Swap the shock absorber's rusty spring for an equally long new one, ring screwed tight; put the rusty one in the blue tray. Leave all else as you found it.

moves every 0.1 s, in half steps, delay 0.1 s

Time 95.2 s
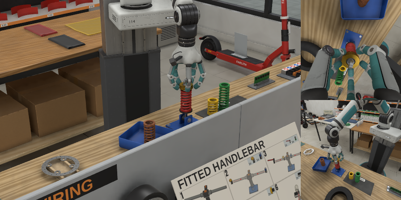C525 R528678660500600500491500600050t500468647i533489647m519526647r480528647l468490647e502565745

Rt500501500i494502500m496495500r503495500l506502500
Rt500500499i493502499m499499499r504495499l501500499
Ri494502499r504495500l501500499
Rt500508498i493503497m495493497r504495498l508503497
Rt500518493i480507490m487482490r511485491l522507490
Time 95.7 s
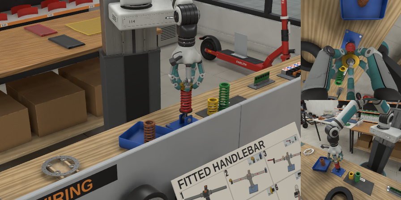C525 R528678660500600500491500600044t500469647i528491648m518524647r483523647l471491647e502565745

Rt500526487i469511480m480472481r519475481l533511480
Rt500528485i465511477m478470477r521472477l536511477
R499498503500504500500
R499496503500538500500
R497496503500580500500
R497498503499602498500m477472477l535509477
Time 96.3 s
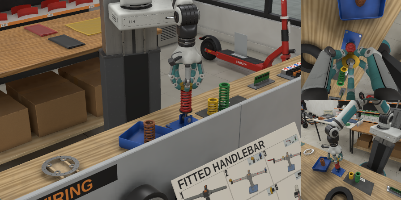C525 R528679660500600500503500600039t500472647i526491646m517521646r484522646l473493647e502565745

R496498501500604500500
R496496501500604500500
R497496503500606500500
R497498503500606500500
R497498503500604500500
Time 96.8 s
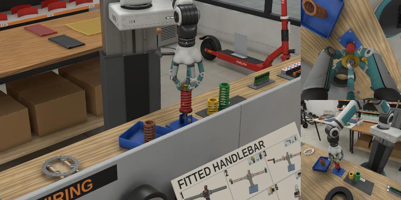C525 R528679660500600500585500553039t500472647i526491646m517522646r484522646l473492647e502565746

R497496503500604500500
R497496503501606497500i467512478m477472478r520472478l536508477
R497498503501606497500
R497498503500604500500
R497496503500604500500
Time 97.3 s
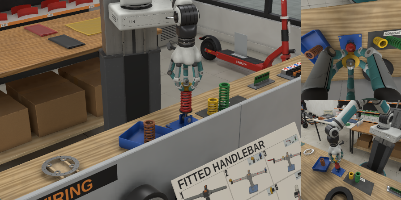C525 R528679660501600500591499457039t500472647i526492646m516522647r483522646l473492647e501565745

R497496503500606500500
R497498503500606500500
R497498503500604500500
R497496503502604499500
R497496503501606497500
